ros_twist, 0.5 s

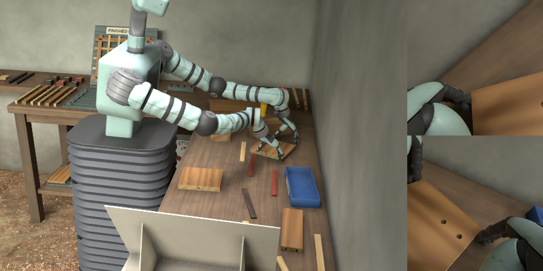R 569 113 25, -12 34 -93, 95 -22 -20, 81, tips 13 -11 103, 16 88 104, 3 89 105. L 627 241 32, -31 -9 -95, -93 -16 32, 81, tips 13 11 103, 16 -91 103, 3 -90 105. Base. Camera 566 -1661 893, -14 90 -41, 99 16 2

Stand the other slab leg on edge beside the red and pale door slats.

right_twist: {linear: {x: 0.015, y: -0.028, z: 0.110}, angular: {x: 0.01, y: 0.00, z: 0.23}}
right_gripper: {position: 0.081}
right_thumb: {thumb_x: 0.000, thumb_y: 0.000, thumb_z: 0.000}
right_index: {index_x: 0.003, index_y: 0.004, index_z: -0.002}
right_middle: {middle_x: 0.000, middle_y: 0.000, middle_z: 0.000}
left_twist: {linear: {x: -0.011, y: -0.023, z: 0.112}, angular: {x: -0.02, y: 0.01, z: 0.19}}
left_gripper: {position: 0.080}
left_thumb: {thumb_x: 0.000, thumb_y: 0.000, thumb_z: 0.000}
left_index: {index_x: 0.002, index_y: 0.005, index_z: 0.001}
left_middle: {middle_x: 0.000, middle_y: 0.000, middle_z: 0.000}
cmd_vel: {linear: {x: 0.000, y: 0.000}, angular: {z: 0.000}}
